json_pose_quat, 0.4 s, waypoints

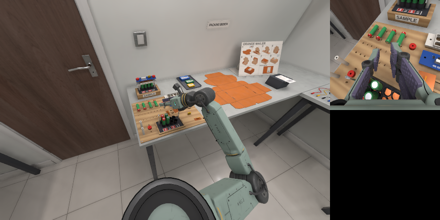R 712 47 108, 44 70 -56, 78 -60 -14, 22. Base. Head 4 44. Camera 238 6 517, 72 5 -70, 7 -100 0
{"arm": {"position": [0.712, 0.047, 0.108], "rotation": [0.263, -0.806, -0.359, -0.390], "gripper": 0.022}, "base": [0.000, 0.000, 0.000], "head": [0.075, 0.770]}

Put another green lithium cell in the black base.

{"arm": {"position": [0.769, 0.082, 0.084], "rotation": [0.151, -0.914, -0.304, -0.224]}, "head": [0.072, 0.770]}
